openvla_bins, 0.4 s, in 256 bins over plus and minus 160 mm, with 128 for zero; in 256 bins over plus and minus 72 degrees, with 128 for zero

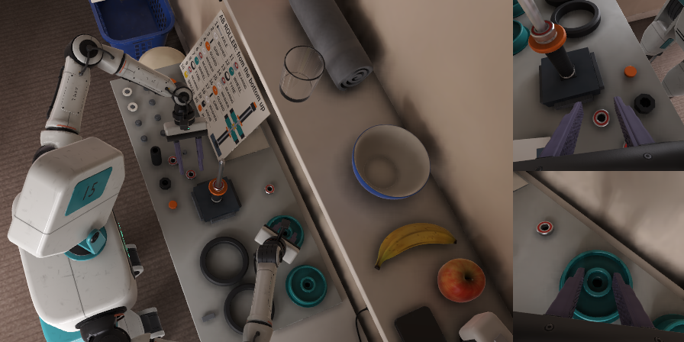R 96 197 1611, 24 -14 96, 83 55 -12, 48. L -214 -9 1626, 6 87 50, -96 19 -22, 53. Base. Camera 1586, 13 -39 -91

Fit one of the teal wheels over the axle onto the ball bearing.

128 128 128 128 128 128 75 127 130 134 128 128 129 105 128 128 128
